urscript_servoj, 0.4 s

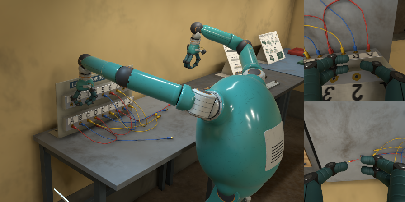R joints 105 77 -63 98 108 -106 -41, 452 -278 303, 5 0 -100, 1 100 0, 24, tips 0 -21 129, 12 20 130, -12 20 130. L joints 107 55 -98 44 113 -82 -91, 642 358 179, 10 -2 -99, 17 99 0, 20, tips 0 19 130, 12 -18 130, -12 -18 131. Torso joints 472. Base. Camera -704 1385 861, 61 -70 -36, -74 -67 5
servoj([1.8285, 1.3474, -1.1027, 1.7174, 1.8818, -1.8452, -0.7090]) # right
rq_move(206) # right
set_thumb([0.000, -0.021, 0.129]) # right
set_index([0.012, 0.020, 0.130]) # right
set_middle([-0.012, 0.020, 0.130]) # right
servoj([1.8651, 0.9643, -1.7109, 0.7676, 1.9789, -1.4335, -1.5902]) # left
rq_move(214) # left
set_thumb([0.000, 0.019, 0.130]) # left
set_index([0.012, -0.018, 0.130]) # left
set_middle([-0.012, -0.018, 0.131]) # left
set_torso([0.472])
set_base([0.000, 0.000, 0.0000])

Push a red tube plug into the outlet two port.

servoj([1.8276, 1.3472, -1.1032, 1.7157, 1.8813, -1.8448, -0.7109]) # right
servoj([1.9073, 1.1798, -1.6979, 1.1638, 1.9340, -1.4031, -1.4747]) # left
rq_move(186) # left
set_thumb([0.000, 0.026, 0.130]) # left
set_index([0.012, -0.025, 0.130]) # left
set_middle([-0.012, -0.025, 0.131]) # left
set_base([0.000, 0.000, -0.0002])
